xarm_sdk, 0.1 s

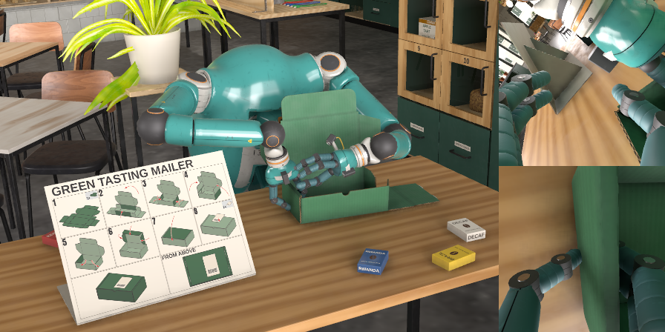R 437 -100 805, -14 27 -95, 21 95 24, 4, tips 0 -7 145, 12 14 146, -12 14 146. L 531 -111 918, -17 -95 -24, -61 30 -74, 65, tips 0 42 146, 12 -41 147, -12 -40 147. Base. Camera 2121 -964 1608, -86 38 -34, 42 90 -5
right.set_servo_cartesian([436.7, -99.9, 805.4, 165.8, -11.1, 170.1])
right.set_gripper_position(30)
right.move_thumb(0.0, -7.4, 144.9)
right.move_index(11.5, 14.4, 145.6)
right.move_middle(-11.5, 14.0, 145.5)
left.set_servo_cartesian([530.8, -111.4, 917.6, -108.0, -39.1, -178.8])
left.set_gripper_position(440)
left.move_thumb(0.0, 41.8, 145.6)
left.move_index(11.5, -40.9, 146.7)
left.move_middle(-11.5, -40.4, 146.8)
base.move(0.0, 0.0, 0.0)

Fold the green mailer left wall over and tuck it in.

right.set_servo_cartesian([436.7, -99.9, 805.1, 165.7, -11.0, 170.1])
right.set_gripper_position(4)
right.move_thumb(0.0, 7.5, 137.5)
right.move_index(11.5, 3.6, 142.1)
right.move_middle(-11.5, 3.0, 140.7)
left.set_servo_cartesian([529.6, -115.7, 916.1, -108.0, -39.2, -178.7])
left.set_gripper_position(442)
left.move_thumb(0.0, 41.7, 145.0)
left.move_index(11.5, -40.4, 146.5)
left.move_middle(-11.5, -40.3, 146.2)
base.move(0.0, 0.1, 0.0)
